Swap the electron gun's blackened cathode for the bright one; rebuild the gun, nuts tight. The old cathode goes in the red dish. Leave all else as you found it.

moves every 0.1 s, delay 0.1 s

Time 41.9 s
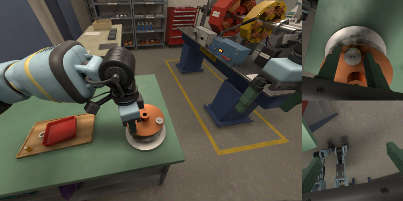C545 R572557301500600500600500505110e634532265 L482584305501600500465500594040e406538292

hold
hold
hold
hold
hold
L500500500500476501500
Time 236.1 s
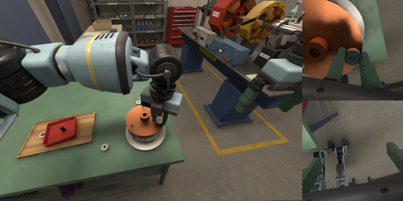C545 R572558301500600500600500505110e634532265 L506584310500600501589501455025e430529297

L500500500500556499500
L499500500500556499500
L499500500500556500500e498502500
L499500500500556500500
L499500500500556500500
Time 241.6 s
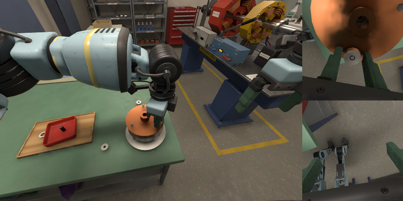C545 R572558301500600500600500505110e634532265 L506584310500600501534499594035e431522295

L500500500500500500465
hold
hold
hold
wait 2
L500500500500524500500
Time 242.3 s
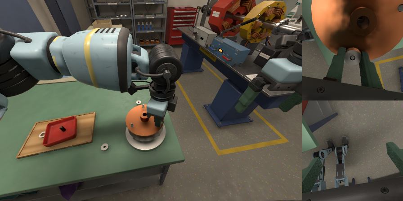C545 R572558301500600500600500505110e634532265 L506584310500600501534499594025e431522295

L500500500500547500500
L500500500500555500500
L500500500500555500500
L500500500500556500500e500505501
L500500500500556500500
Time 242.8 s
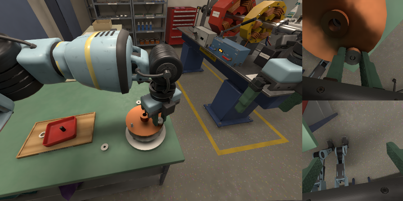C545 R572558301500600500600500505110e634532265 L506584310500600500589500546025e430526296

L500500500500555500500
L500500500500555500500
L500500500500556499500
L500500500500556499500
L500500500500556500500
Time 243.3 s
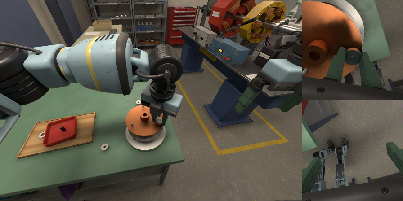C545 R572558301500600500600500505110e634532265 L506584310500600500585501447025e430530297

L500500500500556500500
L500500500500556499500e498502500
L500500500500556499500
L500500500500555500500
L500500500500555500500
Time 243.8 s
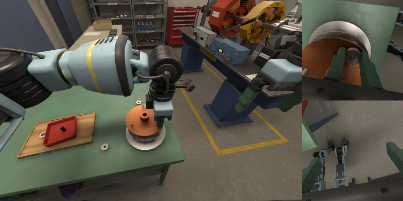C545 R572558302500600500600500505110e634532265 L506585310500600501497501400025e430533297

L500500500500556500500
L500500500500556500500
L500500500500556500500
L500500500500556500500
L500500500500556500500
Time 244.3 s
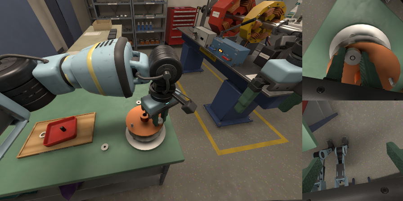C545 R572558302500600500600500505110e634532265 L506585310499600501413500451025e430536298

L500500500500555500500
L500500500500556500500
L500500500500556500500
L500500500500556500500
L500500500500554500500
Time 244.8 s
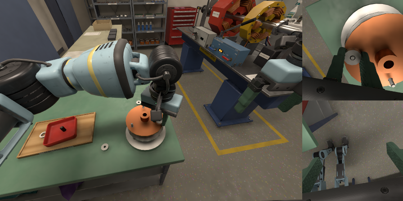C545 R572558302500600500600500505110e634532265 L506585310499600501414499551025e430539298

L500500500500545500500e499499500
L500500500500534500510
L500500500500519500500
hold
hold
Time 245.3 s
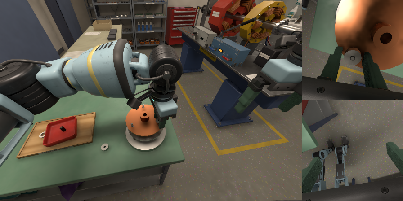C545 R572558301500600500600500505110e634532265 L506584310500600501468499595035e430539298

hold
hold
L500500500500477500500
L500500500500455500500
L500500500500446500500
L500500500500445500500
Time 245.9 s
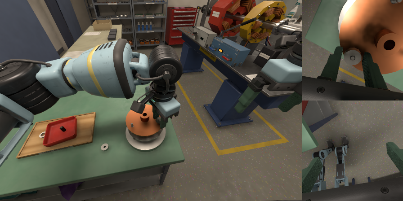C545 R572558301500600500600500505110e634532265 L506584310500600501433499574035e430538298

L500500500500444500500
L500500500500444500500e500495500
L500500500500444500500
L500500500500445499500
L500499500500445499500
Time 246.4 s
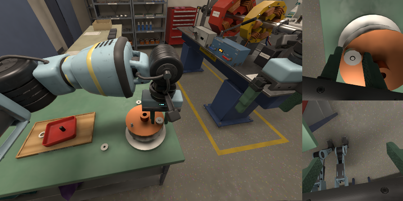C545 R572557301500600500600500505110e634531265 L506584310499600501402500479035e430536298

L500500500499445500500
L500500500499445500500e500493499
L500500500500444500500
L500500500500444500500
L500501500500445500500
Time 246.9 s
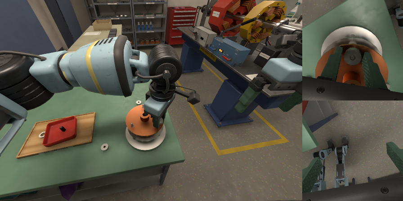C545 R572558301500600500600500505110e634532265 L506584310500600501458501409035e430534297

L500500500500445500500
L500500500500445500500
L500500500500445500500
L500500500500444500500e500493499
L500499500500445500500
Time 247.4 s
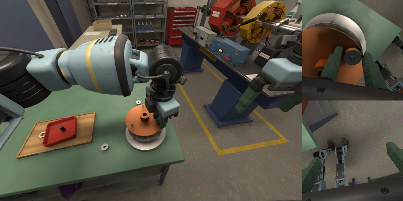C545 R572558301500600500600500505110e634532265 L506584310500600501556501417035e430532297

L499500500500445500500
L500500500499445500500
L500500500499444500500e500490498
L500500500500444501500
L500500500500445501500
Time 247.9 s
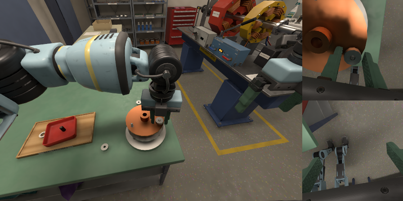C545 R572558301500600500600500505110e634532265 L506584310500600501599500516035e430527296

L500500500500445500500
L500500500500446500500
L500500500500455500500
L500500500500466500500
L500500500500481500500
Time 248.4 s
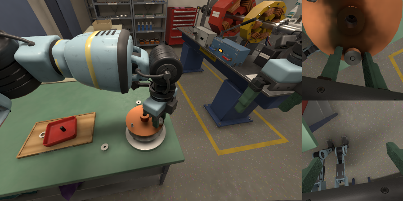C545 R572558301500600500600500505110e634532265 L506584310500600501552499585035e431524296

L500500500
hold
L500500500500501500465
hold
hold
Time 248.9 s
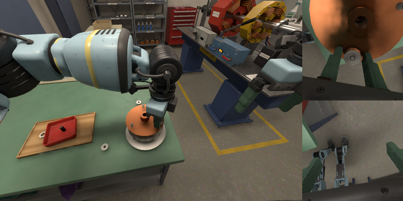C545 R572558301500600500600500505110e634532265 L506584310500600501537499593029e431523296

hold
hold
hold
L500500500500523500500
L500500500500546500500
L500500500500554500500
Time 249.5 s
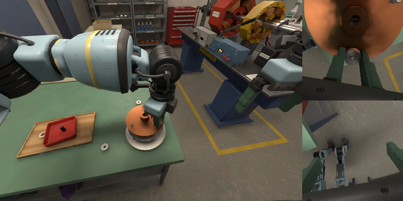C545 R572558301500600500600500505110e634532265 L506584310500600501566500575025e430525296

L500500500500555500500
L500500500500555500500
L500500500500555500500e499505501
L500500500500555500500
L500500500500556500500
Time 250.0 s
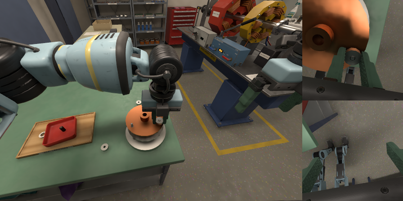C545 R572558301500600500600500505110e634532265 L506584310500600501600500494025e430528297

L500500500500556500500
L500500500500555500500
L500500500500555500500
L500500500500555500500
L500500500500555500500e499502500
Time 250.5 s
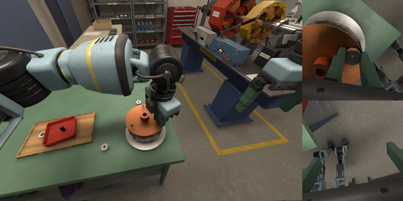C545 R572558301500600500600500505110e634532265 L506584310500600501546501411025e430532297

L500500500500556500500
L500500500500556500500
L500500500500555500500
L500500500500555500500
L500500500500556500500
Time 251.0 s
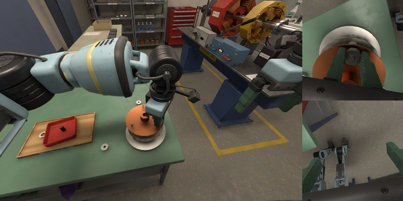C545 R572558301500600500600500505110e634532265 L506585310500600501447501415025e430534298

L500500500500555500500
L500500500500555500500
L500500501500555500500
L500500501500556500500
L500500501500556500500e500500500
